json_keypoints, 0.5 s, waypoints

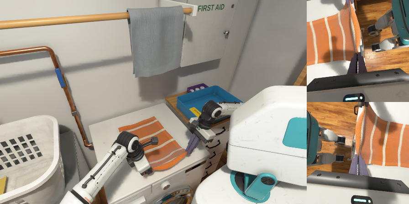R 356 -66 116, 3 31 -95, 100 -6 1, 4. L 368 161 116, -1 -30 -95, -100 6 -1, 4. Base. Camera 15 352 808, 68 -41 -60, -51 -86 1
{"right": {"points": [352.6, -103.7, 230.0, 344.5, -65.7, 115.8, 368.2, -67.1, 116.1]}, "left": {"points": [369.3, 197.1, 230.2, 356.6, 161.4, 115.8, 380.2, 159.9, 116.1]}, "base": [0.0, 0.0, 0.000]}

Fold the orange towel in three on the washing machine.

{"right": {"points": [327.6, -99.6, 285.2, 320.4, -62.4, 170.9, 340.3, -63.5, 171.0]}, "left": {"points": [344.8, 200.8, 284.8, 332.5, 164.8, 170.5, 352.5, 163.5, 170.6]}}
